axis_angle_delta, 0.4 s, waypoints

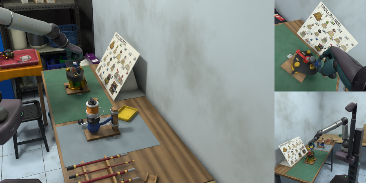R 380 394 176, 0 0 -100, 88 48 0, 9, tips 13 30 125, 18 63 127, 6 45 69, -10 42 62, -21 40 56. Base. Camera 639 -1053 794, 5 88 -48, 100 -5 3

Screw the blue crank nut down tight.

position: 0.0 0.0 0.0; rotation: 0.60 0.60 0.53 0.2; gripper: 1.6; thumb: 0.2 -0.5 -0.1; index: -0.3 0.5 0.0; middle: 0.0 0.0 -0.1; ring: 0.0 0.0 0.0; little: 0.0 0.0 0.0
base: 0.0 0.1 0.0
